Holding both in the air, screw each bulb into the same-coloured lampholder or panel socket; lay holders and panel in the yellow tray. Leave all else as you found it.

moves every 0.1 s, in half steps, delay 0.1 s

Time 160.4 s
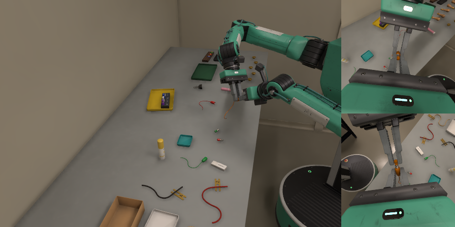C533 R563662511509576436410480462013e591627632 L566658506458559569590519539009e650642401

hold
hold
hold
L502500502500500502500
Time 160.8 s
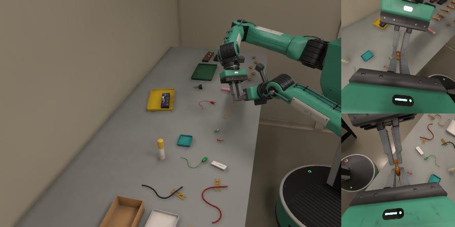C533 R563662511509576436410480462013e591627632 L566658506458559569590519539009e650642401

L502500502495508509500
L502500500479532537500e497502504
L502500500460554565500
L502500500450566580500
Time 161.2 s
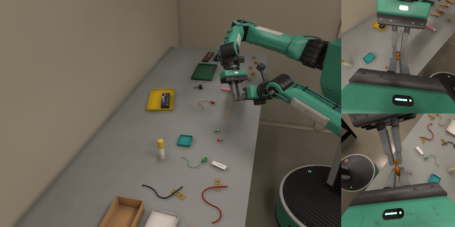C533 R563662511509576436410480463013e591626632 L566658506458559569591531529009e650642401

L502500500450570582500
L502500502450572584500e495508507
L502498502450570584500
R504496499 L502498502448570583500
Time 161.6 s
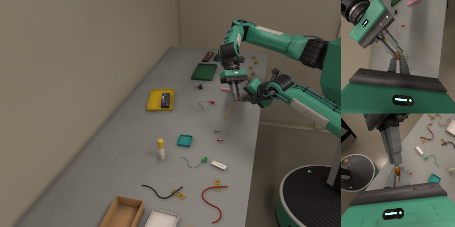C533 R563662511509577436410480463013e591626632 L566658506458559569557576470009e650644401

L502498502450570584500
L502498502450570584500e497504504
L502498500450570582500
L502498502448572583500
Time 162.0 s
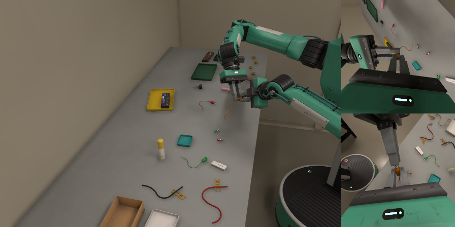C533 R563662511509576436410479463013e591627633 L566658506457559569484570430009e650645401

L502498502450570584500
L502498502450570582500e500504502
L502498502450570582500
L502498502450570584500
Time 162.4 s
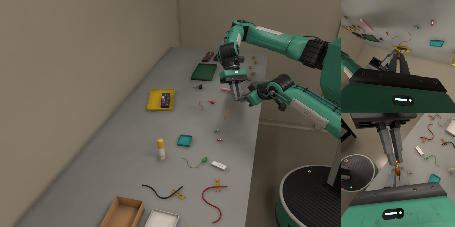C533 R563662511509576436410480463013e591626633 L566658506458559568422514439009e650646401

L502500502450572584500
L502498502450572582500e497502504
L502498502450570582500
L504498503450570584500
